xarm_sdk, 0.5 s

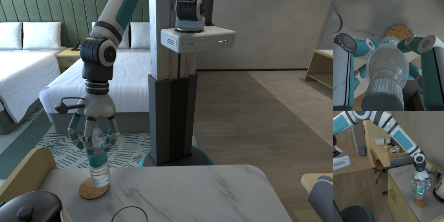R 523 -552 989, 18 -21 -96, -88 40 -25, 57, tips 0 -36 147, 33 -10 146, 22 29 146, -22 31 146, -34 -10 146. Camera 1043 -572 1362, -79 37 -48, 42 91 0
arm.set_servo_cartesian([523.4, -552.2, 989.1, -165.3, -6.8, -116.1])
arm.set_gripper_position(309)
arm.move_thumb(0.0, -36.3, 146.6)
arm.move_index(32.8, -10.3, 145.9)
arm.move_middle(21.6, 29.0, 146.2)
arm.move_ring(-21.8, 30.8, 146.3)
arm.move_little(-34.0, -10.2, 146.0)

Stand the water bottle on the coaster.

arm.set_servo_cartesian([510.4, -580.0, 963.8, -165.3, -6.6, -118.2])
arm.set_gripper_position(228)
arm.move_thumb(0.0, -25.3, 142.0)
arm.move_index(18.3, -6.2, 140.0)
arm.move_middle(12.1, 16.5, 140.7)
arm.move_ring(-12.5, 17.4, 140.7)
arm.move_little(-19.8, -6.5, 140.7)
